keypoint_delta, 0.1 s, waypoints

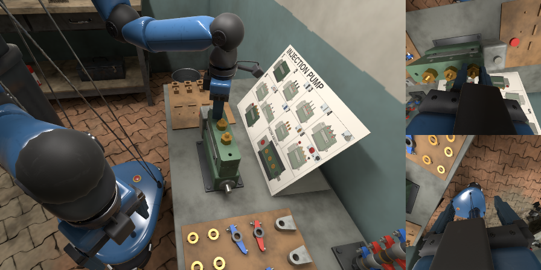R -136 409 123, 0 100 0, -56 0 -83, 94. L 56 412 471, 0 100 0, 15 0 99, 29. Base. Camera 590, 2 74 67, 100 -3 0

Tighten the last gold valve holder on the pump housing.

R500499501500501498500500498 L501500500501500510498500491 B500500500
